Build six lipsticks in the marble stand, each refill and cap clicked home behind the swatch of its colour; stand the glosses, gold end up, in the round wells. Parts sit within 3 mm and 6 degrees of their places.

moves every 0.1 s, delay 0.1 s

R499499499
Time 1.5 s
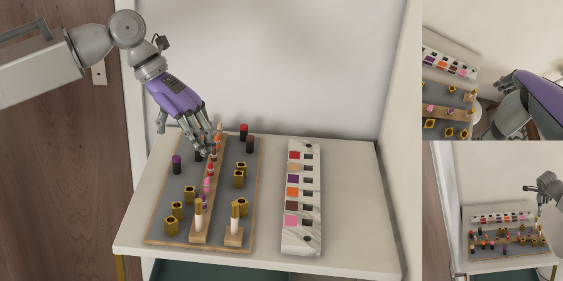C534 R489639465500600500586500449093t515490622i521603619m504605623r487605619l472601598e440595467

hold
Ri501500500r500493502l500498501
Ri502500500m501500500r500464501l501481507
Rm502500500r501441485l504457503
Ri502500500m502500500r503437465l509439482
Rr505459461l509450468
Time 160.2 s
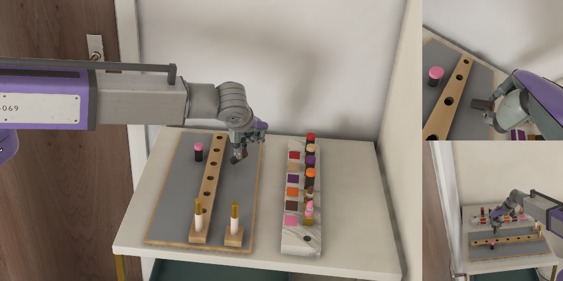C534 R520682514504600498544500590000t516533621i516565623m507533570r492529564l483531556e485627482

R493497502488500475500
R493497502488500475500
R493497502488500475500
R493498502488501475500
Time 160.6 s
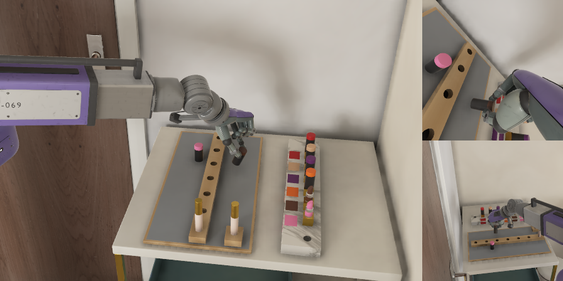C534 R519680514538590481544500590000t516533621i516565623m507533570r492529564l483531556e467628489

R494500502489500477500
R495508502493499485500
R498514500
R500511499
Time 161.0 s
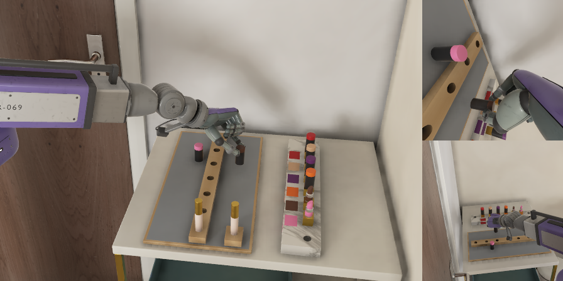C534 R517680515563571469544500590000t516533621i516565623m507533570r492529564l483531556e454635494

R500505499
hold
hold
hold
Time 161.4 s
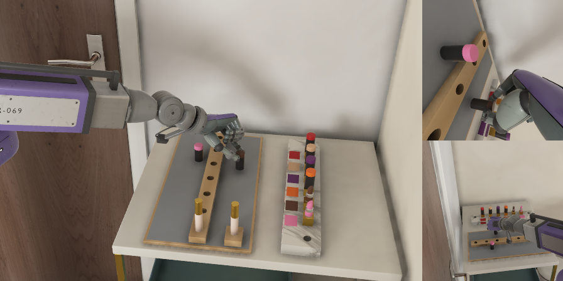C534 R518684515563571469544500590000t516533621i516565623m507533570r492529564l483531556e454638494

R499500499
R499502499
R499504499
R500505499
R500504500
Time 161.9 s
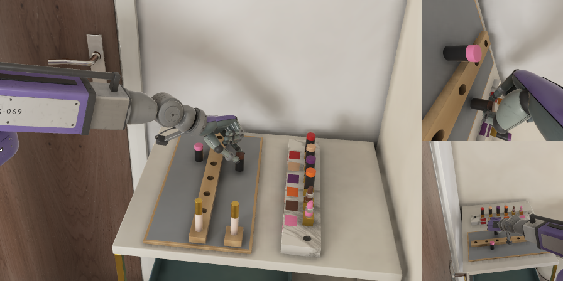C534 R517685515563571469544500590000t516533621i516565623m507533570r492529564l483531556e454639494

R499504500t502510497
R499503499
hold
R500499500
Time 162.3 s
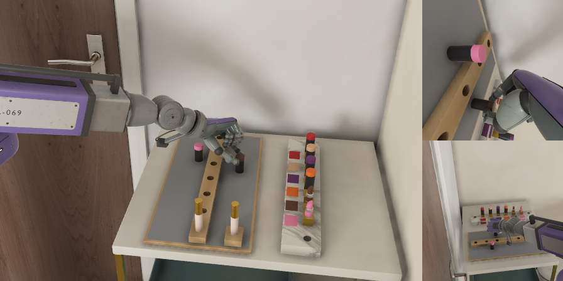C534 R517686515564571469544500590000t515533621i516565623m507533570r492529564l483531556e454640494

hold
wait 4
Rt502506498i501494499
Rt500501500i500499500r500500499
Rt500499500i500501500r500500499
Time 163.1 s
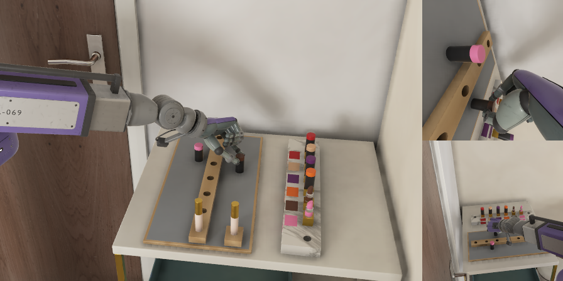C534 R518686515563571469544500590001t516533621i516565623m507533570r492529564l483531556e454640494

Rr499500500
Rt500499500i500501500r499500500
Ri500501500r500501500
Rt501496500i500505500m500500501r500500501l500500501
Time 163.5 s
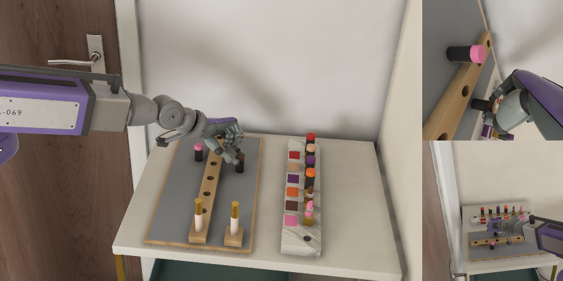C534 R518686515563571469544500590003t515531622i516566623m507533570r492529564l483531556e454640494

Rt501490500i500508500m500500506r500501504l500500502
Rt500491500m500501505r499501506l500500505
Rm499502510r499501506l500500507
Rm500501505r500501505l500499508
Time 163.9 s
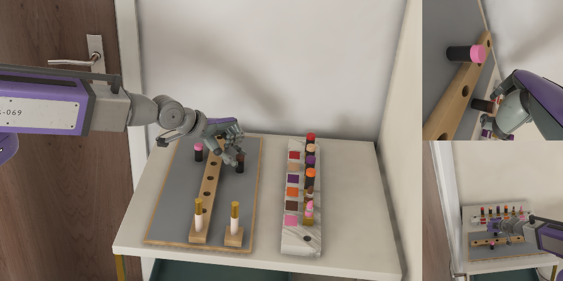C534 R518686515563571469544500590016t516523622i515574623m507533575r492530569l483531559e454640494

Rm500501504r500501503l500501506
Rm500501503r500501503l500501505
R499499499r500501503l500502504
Rm500501503l500501502
Rm500501503r500500502l500501502
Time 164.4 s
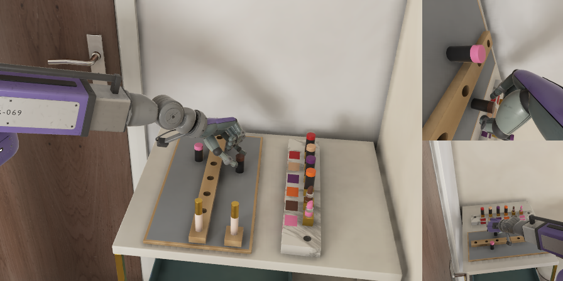C534 R517686515563571469544500590018t515521622i515574623m507535583r492532576l482532568e454640494

Rm500501503l500500502
Rm500501504r500500501
Rr500500501
Rl500500501
Rl500500501
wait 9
R500498499
R500495499
R499489499
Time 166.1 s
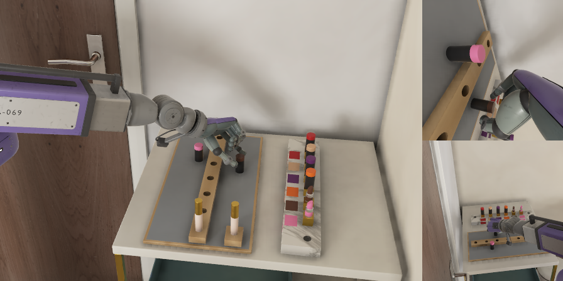C534 R518686515563571469544500590019t515521622i515574623m507536587r492532578l482532570e454640494

R499479499
R499470499
R500467499
R500472499502501503500
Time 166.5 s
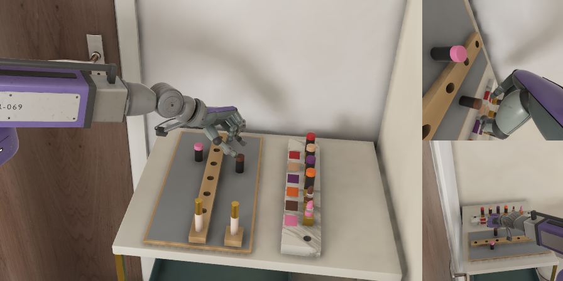C534 R517677515563571469544500590019t515521622i515574623m507536587r492532578l482532570e454634494

R502485498506501512500
R503496498510500520500
R503500498512500524500
R503501498512500525500
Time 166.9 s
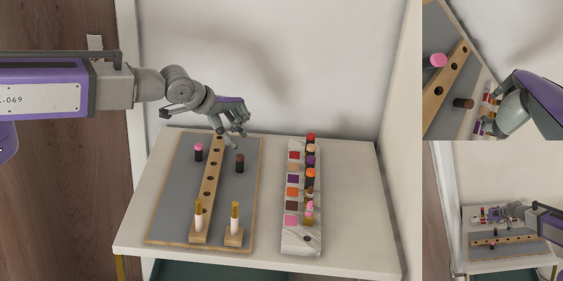C534 R518672515551582474544500590019t515521622i515574623m507536587r492532578l482532570e459625492

R503502497512500525500
R504502497513500525500
R503503498513500525500
R503502498511500521500
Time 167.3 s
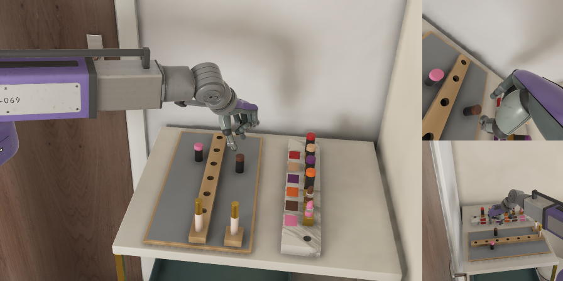C534 R518674515515599493544500590019t515521622i515574623m507536587r492532578l482532570e475621485

R502501498506500512500
hold
R499500499500500501500
hold
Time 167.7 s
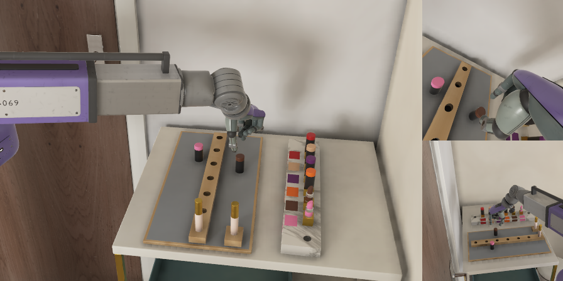C534 R518675515500600500544500590019t515521622i515574623m507536587r492532578l482532570e485621482

R499499499
hold
Rt500499500
Rt500494501i501507500m499504508
Rt499484502i503517499m498520525
Rt500475501i506525497m498543534
Rt500474499i507523495m500562527
